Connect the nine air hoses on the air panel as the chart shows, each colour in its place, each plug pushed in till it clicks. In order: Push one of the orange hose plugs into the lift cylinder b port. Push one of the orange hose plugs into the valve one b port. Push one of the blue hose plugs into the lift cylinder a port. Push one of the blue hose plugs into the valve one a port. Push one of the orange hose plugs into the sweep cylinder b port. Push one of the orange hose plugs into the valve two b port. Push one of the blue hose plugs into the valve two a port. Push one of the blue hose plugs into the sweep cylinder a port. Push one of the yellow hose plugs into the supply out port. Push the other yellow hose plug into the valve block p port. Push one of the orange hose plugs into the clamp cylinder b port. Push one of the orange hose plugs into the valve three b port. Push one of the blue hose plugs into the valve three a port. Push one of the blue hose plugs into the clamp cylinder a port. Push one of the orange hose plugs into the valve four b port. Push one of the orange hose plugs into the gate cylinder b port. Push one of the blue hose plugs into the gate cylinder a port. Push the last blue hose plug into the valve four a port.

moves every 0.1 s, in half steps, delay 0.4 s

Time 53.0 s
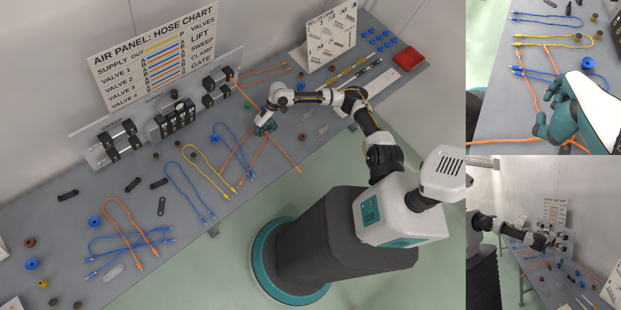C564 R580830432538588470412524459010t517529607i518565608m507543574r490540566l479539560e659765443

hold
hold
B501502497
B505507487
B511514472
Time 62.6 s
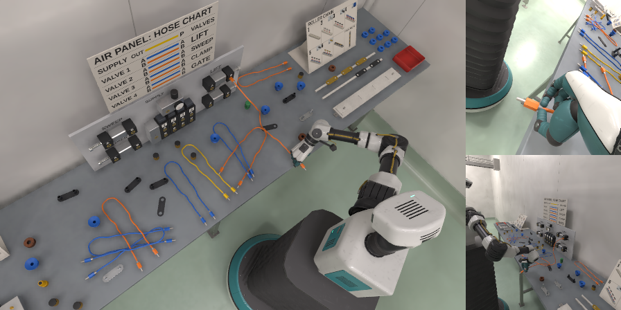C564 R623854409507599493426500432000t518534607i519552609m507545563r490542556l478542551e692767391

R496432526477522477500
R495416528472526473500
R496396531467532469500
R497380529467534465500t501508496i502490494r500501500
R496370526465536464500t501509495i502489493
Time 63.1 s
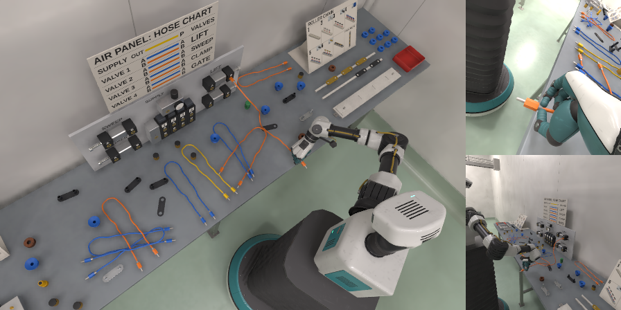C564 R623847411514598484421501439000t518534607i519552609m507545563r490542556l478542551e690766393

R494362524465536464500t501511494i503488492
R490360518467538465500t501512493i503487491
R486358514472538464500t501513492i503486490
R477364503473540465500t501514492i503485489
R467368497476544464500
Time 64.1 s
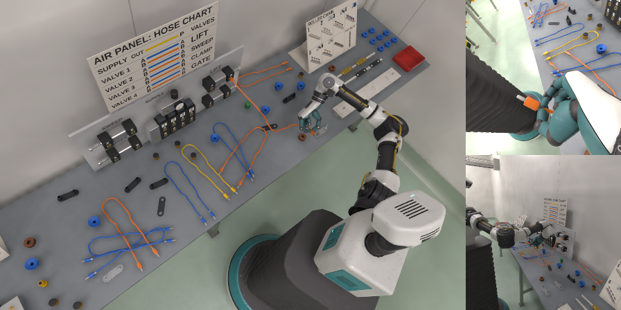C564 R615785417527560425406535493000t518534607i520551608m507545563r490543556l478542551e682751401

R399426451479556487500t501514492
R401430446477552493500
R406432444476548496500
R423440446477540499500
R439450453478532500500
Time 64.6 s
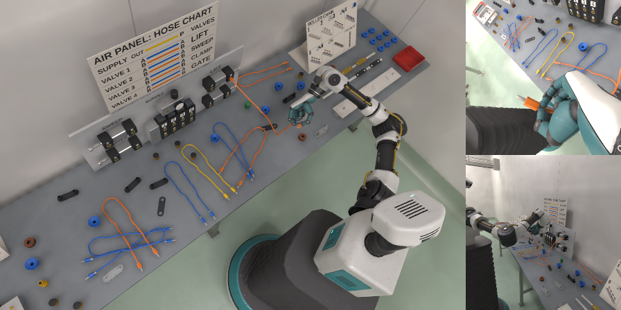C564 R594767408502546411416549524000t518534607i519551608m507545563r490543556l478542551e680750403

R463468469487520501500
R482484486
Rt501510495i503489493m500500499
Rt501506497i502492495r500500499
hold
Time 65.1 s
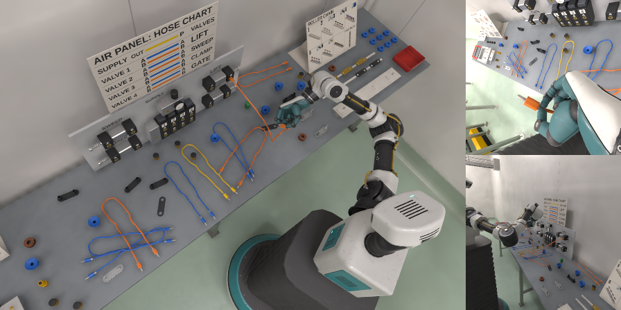C564 R576754397476531408427556538000t518534607i519551608m507545563r490543556l478542551e678752403

hold
B502500504
B510499516
B520499533
B529499549
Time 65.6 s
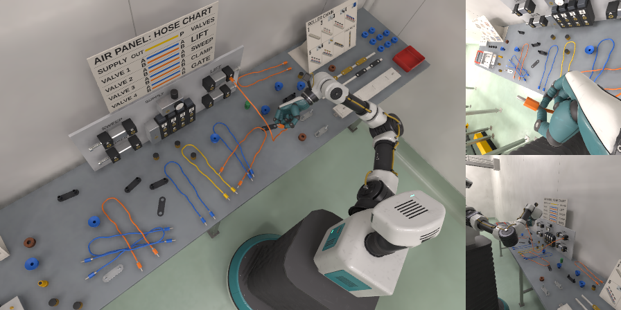C564 R576753397475531408427556539000t518534607i519551608m507545562r490543555l478542551e678751403

B536500561
B541499569
B541499569
B537500563
B531500553
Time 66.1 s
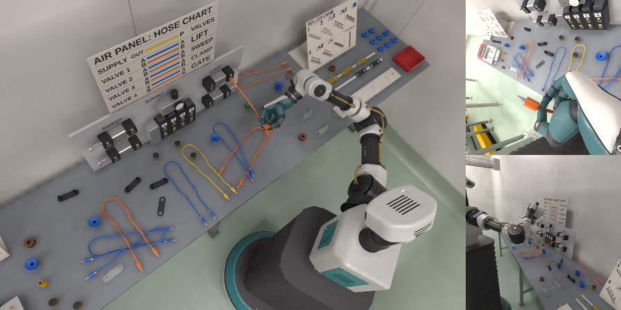C564 R554753395487531406422556529000t518534607i519551608m507545562r490543555l478542551e652753415

B522500540
B512499522
hold
hold
hold
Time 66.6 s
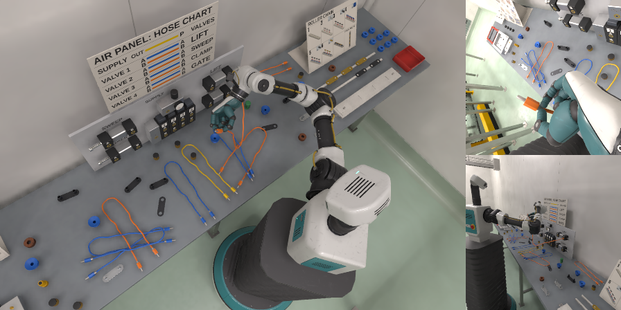C564 R514753386508531405418557511000t518534607i519551608m507545562r490543555l478542551e612751427

hold
hold
hold
hold
hold
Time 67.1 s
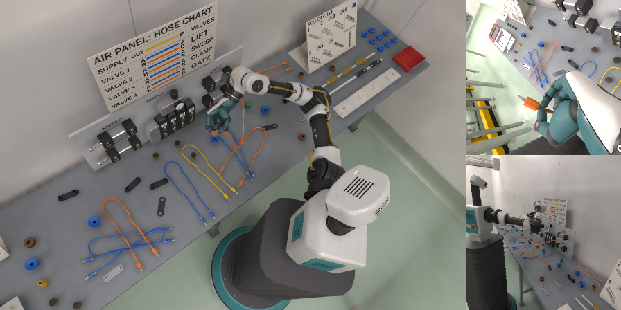C564 R515753386508531405418556511000t518534607i519551608m507545562r490543555l478542551e609751428

hold
hold
hold
hold
hold
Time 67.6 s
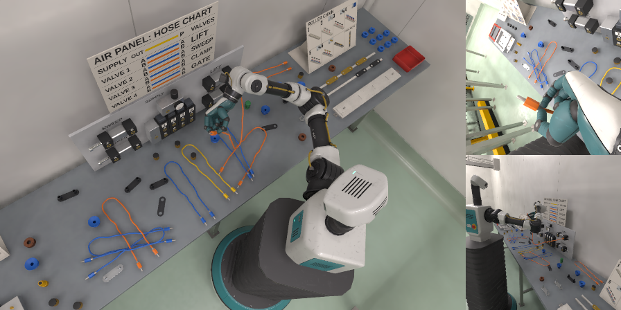C564 R515753387508531405418556511000t518534607i519551608m507545562r490543555l478542551e609751428

hold
hold
hold
R494522495507500498500
R490552493513500498500
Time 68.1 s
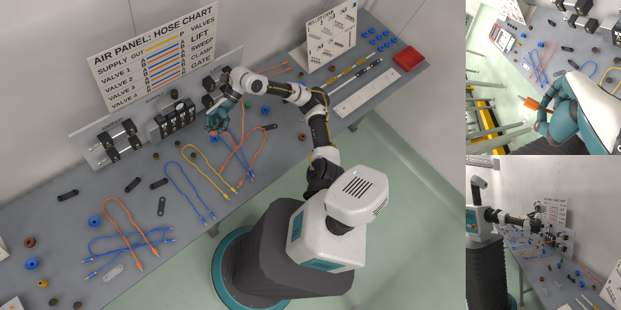C564 R515753387508531405418556511000t518534607i519551608m507545562r490543555l478542551e609751428

R484582491520500496500
R483596492525502496500
R481610488531504496500t501508496i502491494
R480620487534506499500t501510495i502489493
R478624485537512501500t501511494i503488492
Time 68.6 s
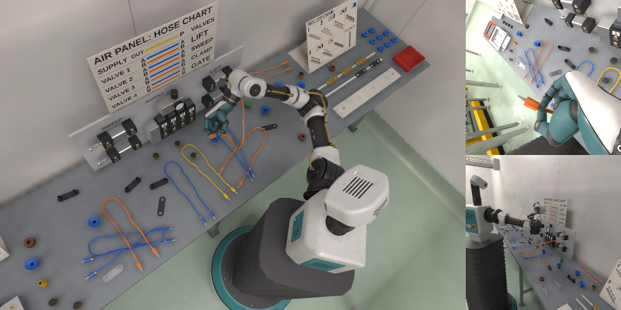C564 R513762386509537408419556515000t518534607i519551608m507545562r490543555l478542551e607757427

R478620485540518504500t501512493i503487491
R483606489538526506500t501514492i503486490
R486592492537534507500i503485489
R494574500533542509500
R500560506529550507500
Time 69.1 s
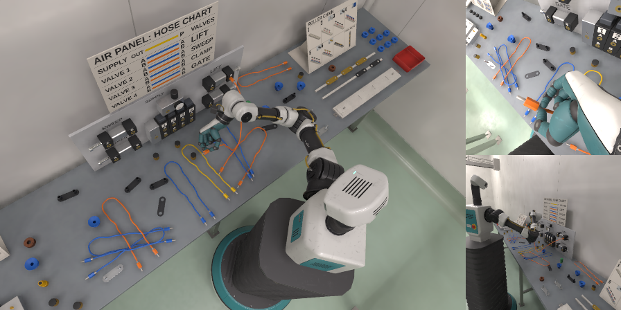C564 R508794384501563422421548538000t518534607i519551608m507545562r490543555l478542551e603781417

R508546515523554508500t501515491
R514536521519558506500
R519530526516558504500
R522526526511560502500
R522526529507560501500
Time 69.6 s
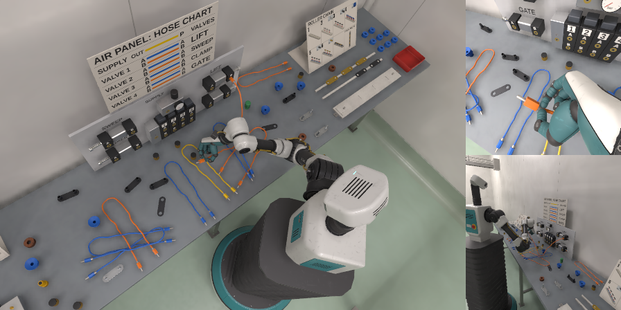C564 R506810386475577442437533571000t518534607i520551608m507545562r490543555l478542551e604806394

R522528529506560500500
R520530529503560500500
R514532526501560499500
R501538525497560497500
R484544523494560497500
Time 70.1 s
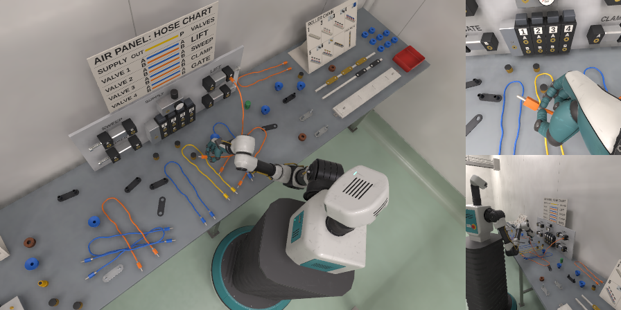C564 R510817394451580467478525594000t518534607i520551608m507545562r490543555l478542551e605818370

R458556524492560500500
R434564524490558502500
R410568523487554502500t501513493i502487491
R395566523485550505500t502514492i503486490
R385562527483546506500
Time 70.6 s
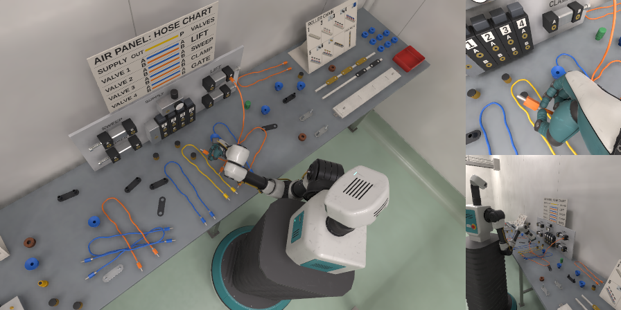C564 R509827402441580491525528593000t518534607i520551608m507545562r490543555l478542551e596821355

R387558531482542508500i503485489
R398546537482538508500t502515492
R415536542482534508500
R437522542485526505500
R456514539489516503500
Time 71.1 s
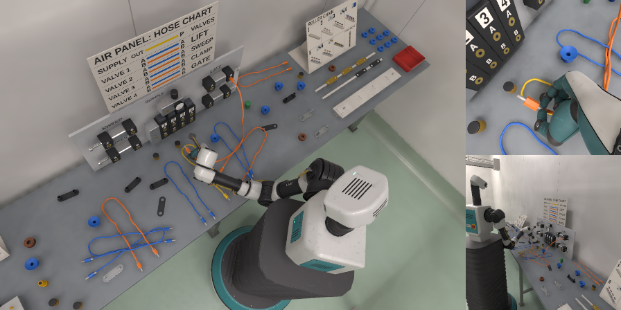C564 R482845410438578507560542569000t517534607i519551608m507545562r490543555l478542551e571814355

R477504525494508503500
hold
Rt502513493i503487491
Rt501509496i502491494
Rt501507496i502492495
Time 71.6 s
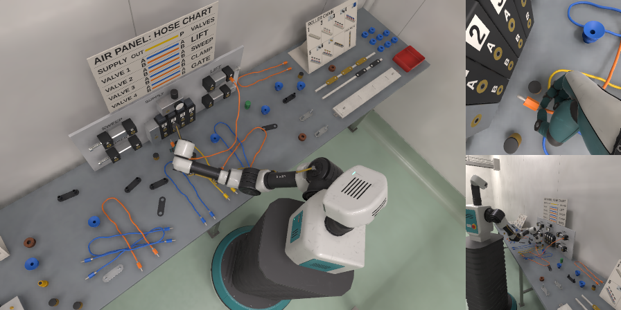C564 R469851418437577509568550554000t517534607i519551608m507545562r490543555l478542551e554802363

hold
R500496500
R495500506
R488506510
R484510515
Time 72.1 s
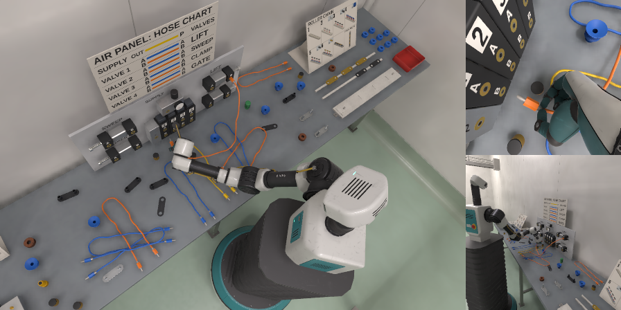C564 R469850418436577509568550554000t517534607i519551608m507545562r490543555l478542551e554802363

R485510513
R486506515
R489502512
R492498512
R492498509
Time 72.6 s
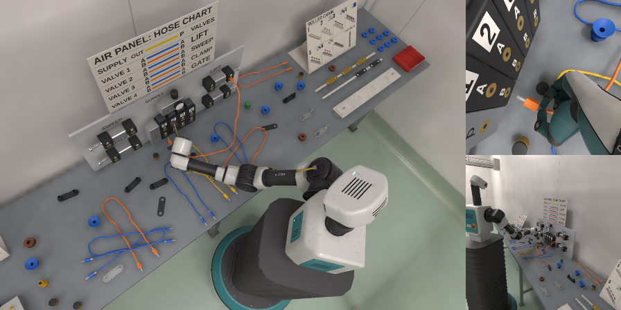C564 R466853421436577509568550554000t517534607i519551608m507545562r490543555l478542551e550798365

R492498509
R495498506
R499496504
Rt501508496i502491494
R500496500t501510495i502490493
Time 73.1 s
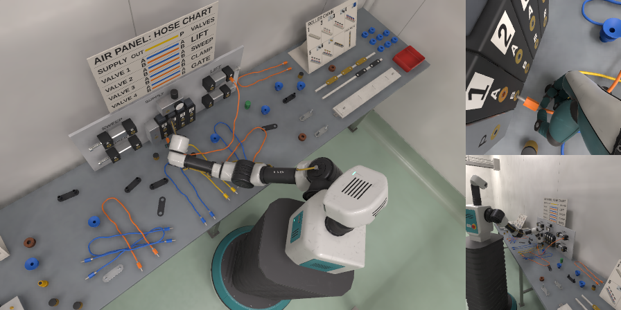C564 R463853425436577509568550554000t517534607i519551608m507545562r490543555l478542551e546793367

Rt501511494i502489492
Rt502512493i503488491
R501492501t502514492i503486490
R506486505t502515491i503485489
R509482508
R510476510
